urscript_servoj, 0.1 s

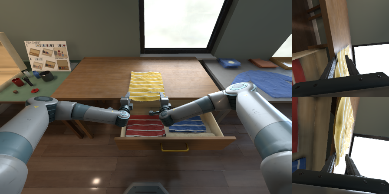R joints 77 25 -122 107 -9 -83 30, 720 -114 825, 95 0 -31, 31 0 95, 40. L joints 68 31 -109 110 -14 -81 19, 714 130 831, 95 0 -31, 31 0 95, 40. Torso joints 685. Base. Head 0 45. Camera 137 0 1413, 70 0 -71, 0 -100 0
servoj([1.3391, 0.4405, -2.1316, 1.8687, -0.1640, -1.4530, 0.5241]) # right
rq_move(175) # right
servoj([1.1858, 0.5489, -1.9025, 1.9112, -0.2429, -1.4146, 0.3316]) # left
rq_move(175) # left
set_torso([0.685])
set_base([0.000, 0.000, 0.0000])
set_head([0.0011, 0.7869])

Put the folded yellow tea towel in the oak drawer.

servoj([1.3196, 0.4365, -2.1326, 1.8447, -0.1804, -1.4402, 0.5395]) # right
rq_move(222) # right
servoj([1.1718, 0.5351, -1.9138, 1.8602, -0.2584, -1.3852, 0.3555]) # left
rq_move(223) # left
set_torso([0.686])
set_base([0.000, 0.000, -0.0001])
set_head([0.0011, 0.7844])
